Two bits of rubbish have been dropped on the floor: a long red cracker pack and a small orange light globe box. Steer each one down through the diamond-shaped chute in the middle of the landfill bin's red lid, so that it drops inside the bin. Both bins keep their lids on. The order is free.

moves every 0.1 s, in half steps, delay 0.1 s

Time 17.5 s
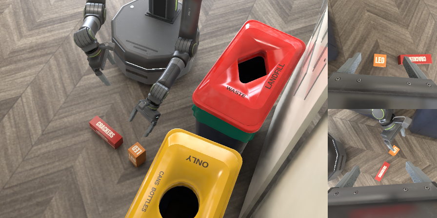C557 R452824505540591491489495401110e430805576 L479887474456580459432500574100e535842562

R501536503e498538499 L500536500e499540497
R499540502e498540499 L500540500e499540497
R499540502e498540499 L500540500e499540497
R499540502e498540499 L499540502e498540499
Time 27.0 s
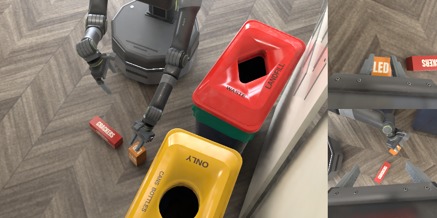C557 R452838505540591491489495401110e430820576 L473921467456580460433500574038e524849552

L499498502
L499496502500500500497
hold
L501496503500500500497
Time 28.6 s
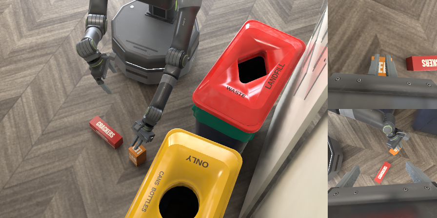C557 R452838505540591491489495401110e430820576 L473921467456580460433500574013e524849552

hold
L501496503500500500540
L501498503498500499540
L501498503498500499540
L499496502500500500540
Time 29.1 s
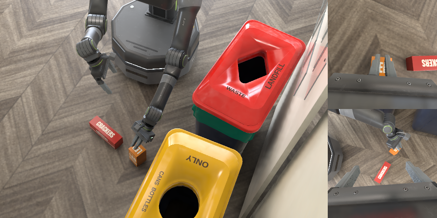C557 R452838505540591491489495401110e430820576 L473921467456580460433500574016e524849552

L499496502500500500540
L499496502500500500540
L499496502500500500540
L499496502500500500526
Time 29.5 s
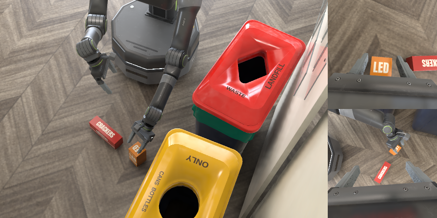C557 R452838505540591491489495401110e430820576 L473921467456580460433500574073e524849552

hold
hold
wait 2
L501498503
R499506502e498508499 L501506503e499506497
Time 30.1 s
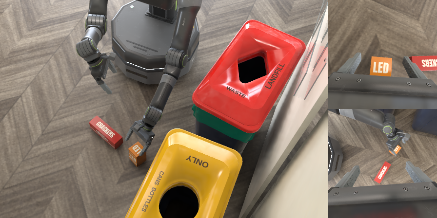C557 R452838505540591491489495401110e430820576 L473921467456580460433500574099e524849552

R499522502e498522499 L501520503e499522497
R499538502e498536499 L501536503e497532497
R499548502e499544502 L499546502e493530491
R499550502e499544502 L500548500e491528488
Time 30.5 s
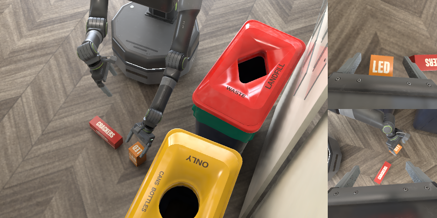C557 R452844505540591491489495401110e430825576 L473928468456580460433500574099e524854552

R499542502e500540500 L500540500e496536494
R501540503e498540499 L500538500e497540497
R501538503e498540499 L501538503e498542499
R499540502e498540499 L499538502e499538497
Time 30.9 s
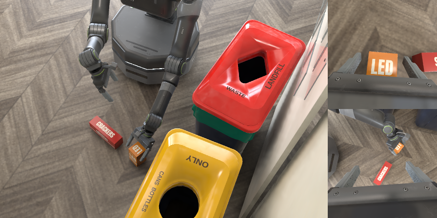C557 R452855505540591491489495401110e430835576 L473938467456580460433500574099e523862551

R499538502e498540499 L499536502e499540497
R499532502e497536497 L499528502e503546503
R499516502e497522497 L501514503e504536506
hold
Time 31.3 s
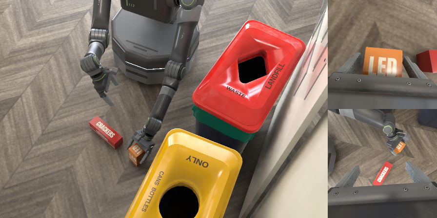C557 R452863505540591491489495401110e430844576 L473946468456580460433500574099e524872551

hold
hold
hold
L499498502500500500497
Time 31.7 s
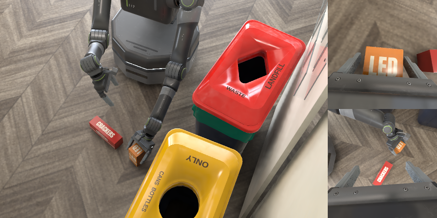C557 R452863505540591491489495401110e430845576 L473946467456580460433500574099e524874552

hold
hold
L499498502500500500497
hold
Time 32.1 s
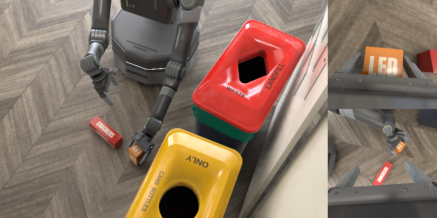C557 R452863505540591491489495401110e430845576 L473946467456580460433500574093e524874552

L501496503500500500497
hold
L502498501498500499497
hold
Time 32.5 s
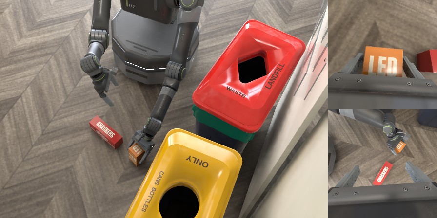C557 R452863505540591491489495401110e430845576 L473946467456580460433500574087e524874552

L499496502500500500497
hold
L499496502500500500497
hold
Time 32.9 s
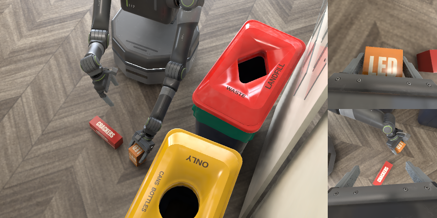C557 R452863505540591491489495401110e430845576 L473946467456580460433500574081e524874552

L501498503500500500497
hold
L502498501500500500497
L500496500
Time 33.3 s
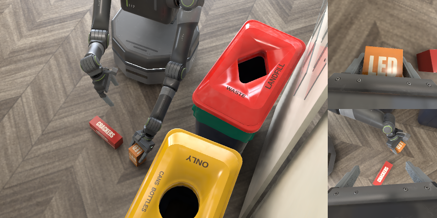C557 R452863505540591491489495401110e430845576 L473946468456580460433499574075e524874552

L499496502498500499497
hold
L499498502500500500497
L500496500
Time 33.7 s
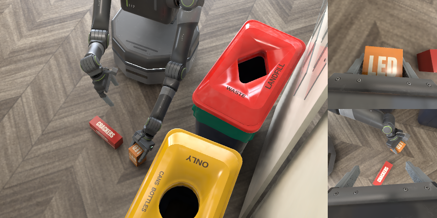C557 R452863505540591491489495401110e430845576 L473946468456580460433500574069e524874552

L502496501500500500497
hold
L499496502500500500497
L499496502
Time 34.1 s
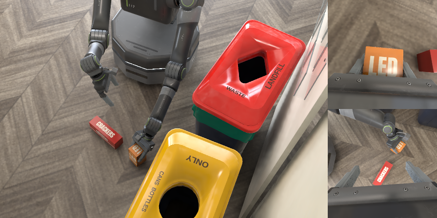C557 R452863505540591491489495401110e430845576 L473946467456580460433500574065e524874552

L499496502500500500497
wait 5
R500492500 L501492503e499492497
R500484500e498484499 L501484503e499484497
R499476502e498476499 L502474501e499474497
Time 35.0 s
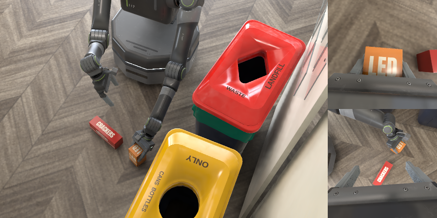C557 R452862505540591491489495401110e430844576 L473946468456580460433500574064e524874552

R499470502e500470500 L500466500e497466497
R499460502e498462499 L499458502e498462499
R499452502e498456499 L499450502e501462503
R499450502e497454497 L501448503e503464503
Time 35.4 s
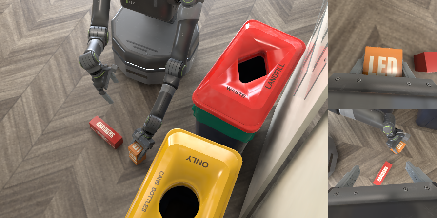C557 R452856505540591491489495401110e430838575 L473939467456580460433500574064e524868552

R499456502e498458499 L501454503e500462500
R499460502e498460499 L499458502e497458497
R499460502e500460500 L499458502e497458497
R499462502e500460500 L499458502e497456497
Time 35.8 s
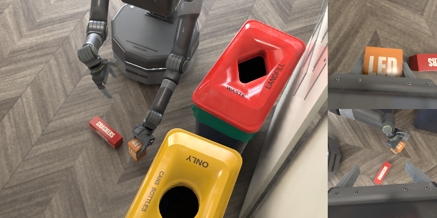C557 R452846505540591491489495401110e430829575 L473929467456580460433500574064e525860553

R499460502e500460500 L501458503e497456497
R501458503e500458500 L499456502e497456497
R501458503e500458500 L499458502e497456497
R499458502e498458499 L499456502e499458497
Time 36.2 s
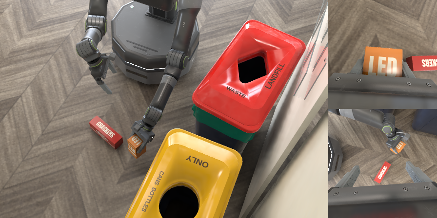C557 R452837505540591491489495401110e430820575 L473920467456580460433500574064e525851553

R499458502e498458499 L499456502e499458497
R499460502e498458499 L501458503e497458497
R499460502e498460499 L501460503e497456497
R499462502e498460499 L502458501e498456495
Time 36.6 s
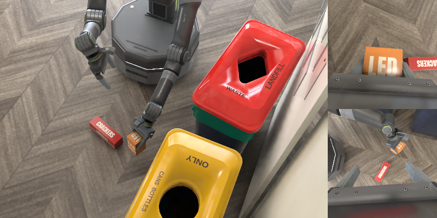C557 R452828505540591491489495401110e430811575 L473912468456580460433500574064e525843553

R499462502e498460499 L500458500e498456495
R499462504e498460499 L499460502e497458497
R499460504e498460499 L499460504e497458497
R499458502e498458499 L501458503e497458497
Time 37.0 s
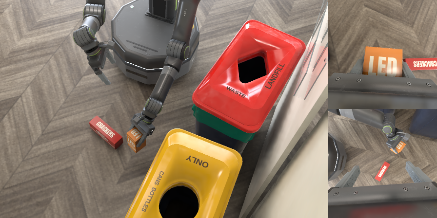C557 R452820505540591491489495401110e430803575 L473903467456580460433500574064e525834553

R499460502e498458499 L501458503e497456497
R499460502e498458499 L501458503e497454497
R499458502e498456499 L499454502e497454497
R501458503e498456499 L499456502e495454496
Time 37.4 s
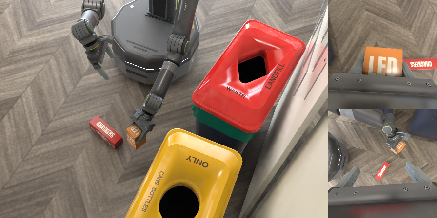C557 R452811505540591491489495401110e430794575 L473895467456580460433500574064e525826553

R501458503e498458499 L499456502e497454497
R499460504e498458499 L499458502e497456497
R499460504e498458499 L501458503e497456497
R499458502e498456499 L501456503e497456497
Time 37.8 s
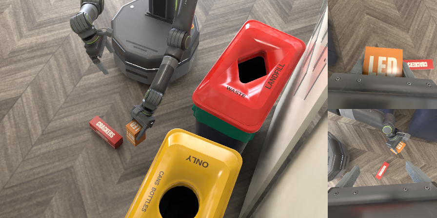C557 R452803505540591491489495401110e430785575 L473886467456580460433500574064e525817553

R499460502e498458499 L499458502e496454494
R499466502e500462500 L499466502e492452493
R499476502e499468502 L499474502e491454490
R499486502e499480502 L501482503e494470494
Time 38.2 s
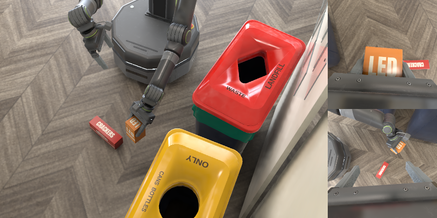C557 R452795505540591491489495401110e430777575 L473878467456580460433500574064e525808552

R499494504 L501490504e495486496
hold
hold
L502490501
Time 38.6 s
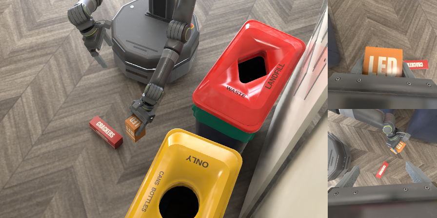C557 R452793505540591491489495401110e430775576 L473876467456580460433500574064e524804552

L506470494503494503500
L514446486507490505500
L522424480511486506500
L529410478511482506500
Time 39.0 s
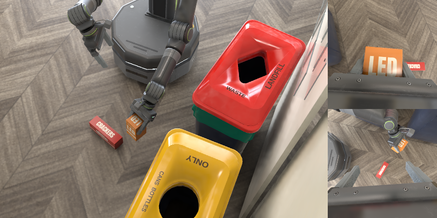C557 R452793505540591491489495401110e430775576 L475869465456581461429495570064e527805552

L531402479512478508500
L532400482512478508500
L531396484511478506500
L533398486511478506500
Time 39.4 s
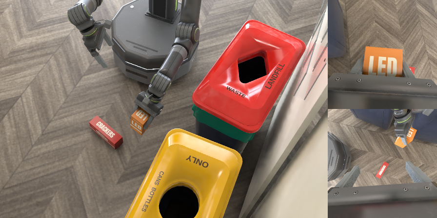C557 R452793505540591491489495401110e430775576 L482848460457582461419485557064e534804550

L534398487511476506500
L538398490511476506500
L539396492509476505500
L540398495509476503500
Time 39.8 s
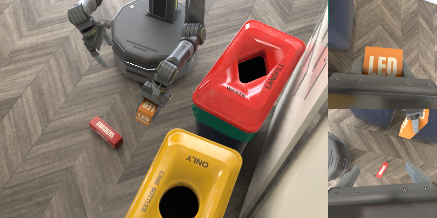C557 R452793505540591491489495401110e430775576 L490826457461583460411478540064e540799545

L543400498509476503500
L547402500507474505500
L550402503507474505500
L553404506507472505500
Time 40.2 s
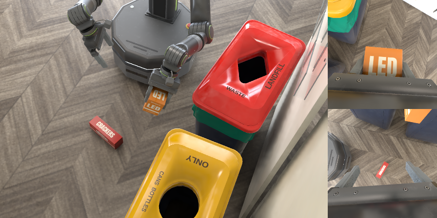C557 R452793505540591491489495401110e430775576 L500805457466584458406473520064e547792539

L559408508505472504500
L564414512506472502500
L570418518504470501500
L575424522501470503500
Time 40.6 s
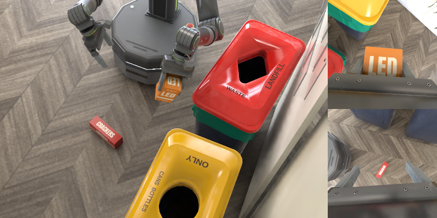C557 R452793505540591491489495401110e430775576 L514785458474586456405470498064e556783534

L582434527501470503500
L589442529500468500500
L594452533499468497500
L597460537499468497500
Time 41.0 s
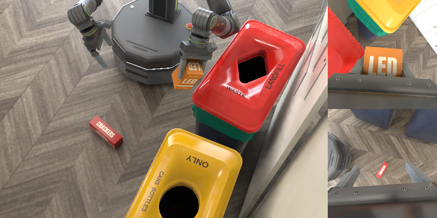C557 R452793505540591491489495401110e430775576 L533772464484585450408469476064e571774534

L599470539498468495500
L600478542498468493500
L602484547501466492500
L602490549502466488500
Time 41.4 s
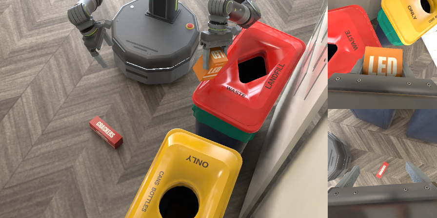C557 R452793505540591491489495401110e430775576 L555766472500585447416472454064e590766542

L599494550503466486500
R499498502 L595498549503466486500
L591502549503466484500
L586506550505468485500
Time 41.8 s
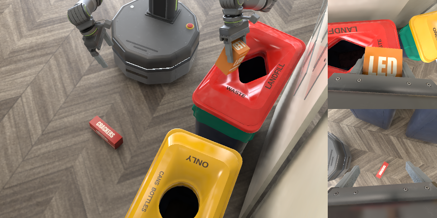C557 R452793505540591491489495401110e430775576 L576766482522585452428481433064e607755554

L580508550507468486500
L571508546507470486500
L562510541507474486500
L556512539507476486500
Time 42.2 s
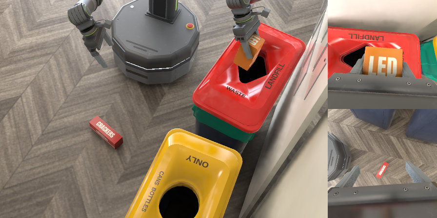C557 R452793505540591491489495401110e430775576 L593768492542583463444492417064e616744564

L549516536507480487500
L539518533503482491500
L525524524502488494500
L512530513
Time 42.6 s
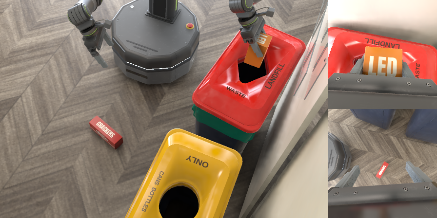C557 R452793505540591491489495401110e430775576 L603772498553580473456499410064e619737569

L504520508501498498500
L501504504
hold
L501496504
